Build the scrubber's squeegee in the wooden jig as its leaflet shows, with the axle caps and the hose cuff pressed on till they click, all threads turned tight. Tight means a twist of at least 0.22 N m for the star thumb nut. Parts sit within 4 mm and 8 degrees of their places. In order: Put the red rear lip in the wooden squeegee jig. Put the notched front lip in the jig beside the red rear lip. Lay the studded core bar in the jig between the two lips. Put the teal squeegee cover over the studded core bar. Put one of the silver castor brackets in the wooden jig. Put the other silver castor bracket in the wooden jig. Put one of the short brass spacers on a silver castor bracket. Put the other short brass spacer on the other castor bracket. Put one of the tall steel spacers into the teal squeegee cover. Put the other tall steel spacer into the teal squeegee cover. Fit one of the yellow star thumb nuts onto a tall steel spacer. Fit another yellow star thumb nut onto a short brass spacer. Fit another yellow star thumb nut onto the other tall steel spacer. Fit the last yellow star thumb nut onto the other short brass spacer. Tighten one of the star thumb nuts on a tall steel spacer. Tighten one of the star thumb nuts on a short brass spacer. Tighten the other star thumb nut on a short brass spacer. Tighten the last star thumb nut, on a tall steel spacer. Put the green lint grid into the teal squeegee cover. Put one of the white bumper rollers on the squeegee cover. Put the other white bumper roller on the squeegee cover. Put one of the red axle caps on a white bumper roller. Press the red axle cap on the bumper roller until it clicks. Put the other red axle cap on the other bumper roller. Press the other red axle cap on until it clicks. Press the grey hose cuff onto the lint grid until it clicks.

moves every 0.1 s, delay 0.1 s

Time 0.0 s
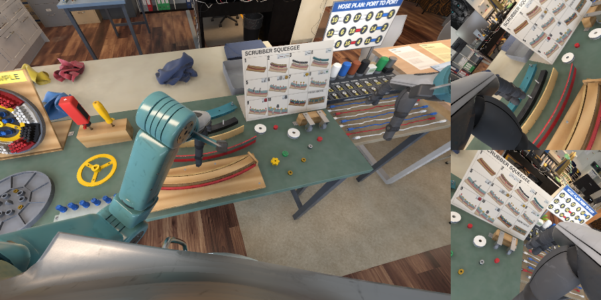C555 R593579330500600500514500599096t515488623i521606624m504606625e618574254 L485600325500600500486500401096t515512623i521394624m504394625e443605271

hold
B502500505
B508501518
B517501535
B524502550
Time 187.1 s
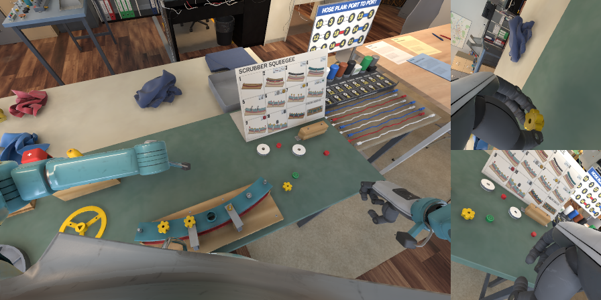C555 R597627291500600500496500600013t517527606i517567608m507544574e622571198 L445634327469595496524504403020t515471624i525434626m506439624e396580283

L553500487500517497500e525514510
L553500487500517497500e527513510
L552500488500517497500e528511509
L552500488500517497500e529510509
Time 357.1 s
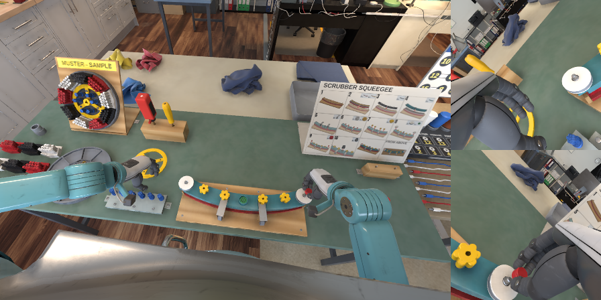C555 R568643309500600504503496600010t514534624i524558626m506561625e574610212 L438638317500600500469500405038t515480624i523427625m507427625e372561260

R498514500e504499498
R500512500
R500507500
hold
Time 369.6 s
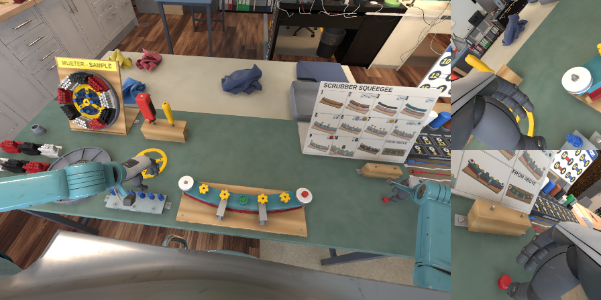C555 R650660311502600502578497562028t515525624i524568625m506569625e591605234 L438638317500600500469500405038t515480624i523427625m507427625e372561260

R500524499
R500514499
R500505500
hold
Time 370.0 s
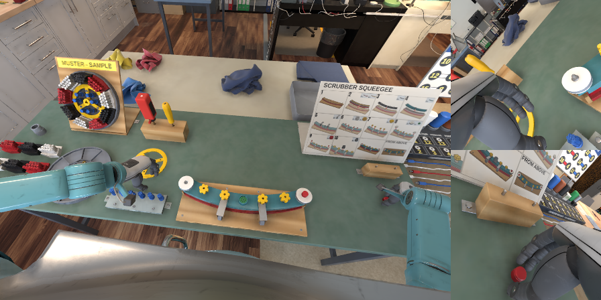C555 R650666311503600502578497562028t515525624i524568625m506569625e591605235 L438638317500600500469500405038t515480624i523427625m507427625e372561260

Rt500506500i500495500m500495500
Rt500510500i500490500m500489500
Rt501505499i500498500m500499500
R500501500t501512497i499495498m500496498
Rt502517494i499492497m500494497
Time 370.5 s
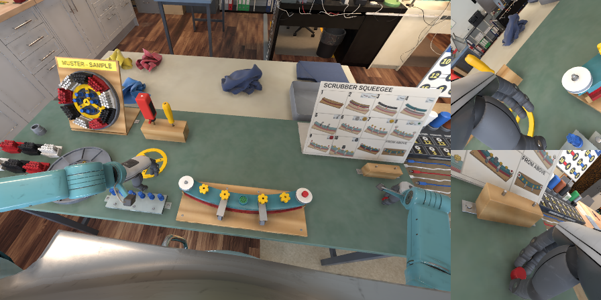C555 R650666311502600502578497562016t515531624i524562625m506563625e591605235 L438638317500600500469500405038t515480624i523427625m507427625e372561260

Rt501517494m500492497
Rt501515496i499491498
Rt501514496
hold
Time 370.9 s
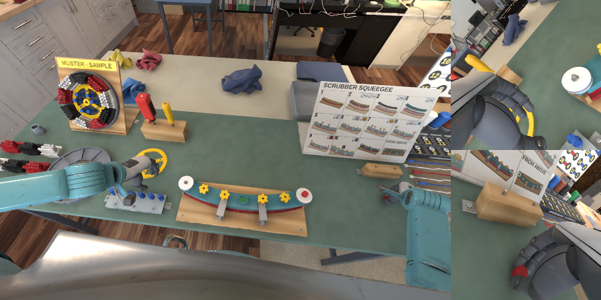C555 R650666311503600502578497562011t515536623i524561625m506562624e591605235 L438638317500600500469500405038t515480624i523427625m507427625e372561260

Rt502514495i498492497m499493497
hold
R499493500
R498480499
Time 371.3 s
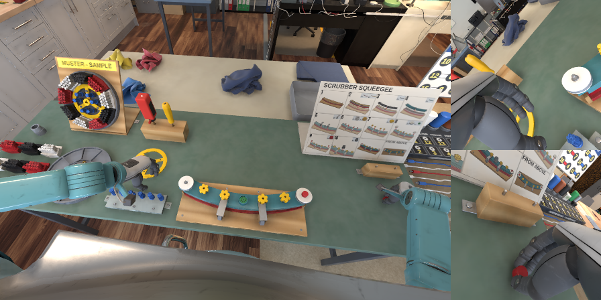C555 R650666311503600502578497562010t515535623i524560625m506561624e590605234 L438638317500600500469500405038t515480624i523427625m507427625e372561260

R492469496
R482463492
R473464487500493500500
R466469484500481500500
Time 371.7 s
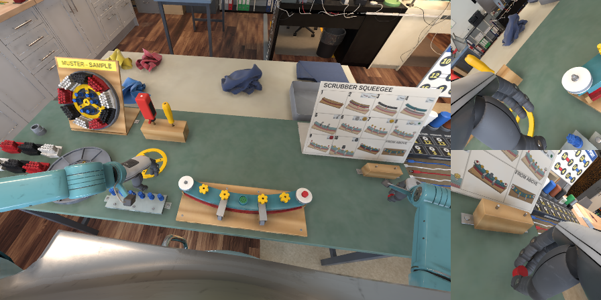C555 R644653309503600503578496563010t515536623i524561625m505561624e588606226 L438638317500600500469500405038t515480624i523427625m507427625e372561260

R461475482499473500500
R457480481499472501500
R456484480500473501500
R455486480500475501500
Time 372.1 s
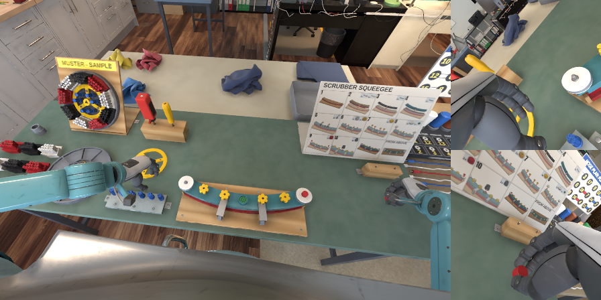C555 R628642301502600503550496587010t515536623i524560625m505561624e591604209 L438638317500600500469500405038t515480624i523427625m507427625e372561260

R455487480500477501500
R455487480500477501500
R455488480500477501500
R456488480499477501500
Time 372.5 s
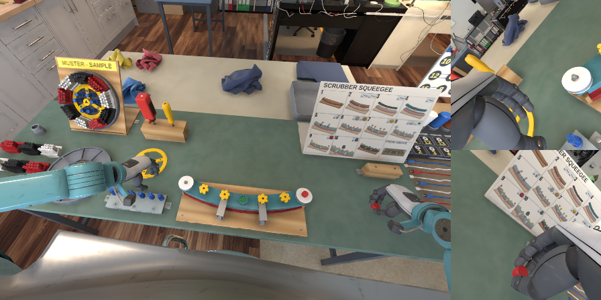C555 R609636292501600504518496598010t515536623i524560625m505561624e592598195 L438638317500600500469500405038t515480624i523427625m507427625e372561260

R460489482499479501500
R467491485500483501500
R478494490500489501500
R490497496
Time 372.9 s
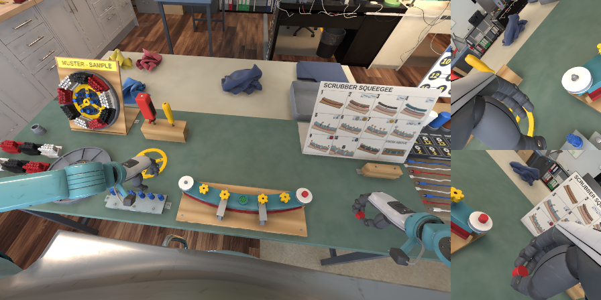C555 R593632285500600504491496599010t515536623i524560625m505561624e595593188 L438638317500600500469500405038t515480624i523427625m507427625e372561260

R497500499500498500500
hold
hold
B500502500
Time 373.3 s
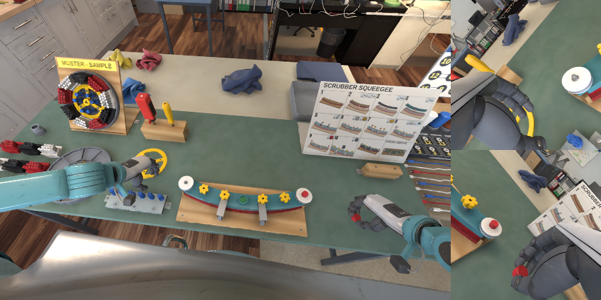C555 R592632284500600504488496599010t515536623i524560625m505561624e595592188 L438638317500600500469500405038t515480624i523427625m507427625e372561260

B501507500
B502515500
R499499501 B503524501
B504532501
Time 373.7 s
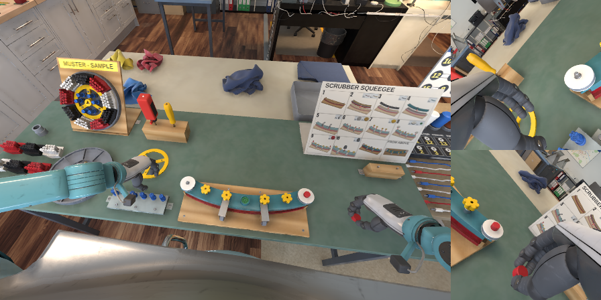C555 R591632285500600504488496599010t515536623i524560625m505561624e593592189 L438638317500600500469500405038t515480624i523427625m507427625e369561260

B506539502
B506546502
Rm501494498 B507551502
B507556502
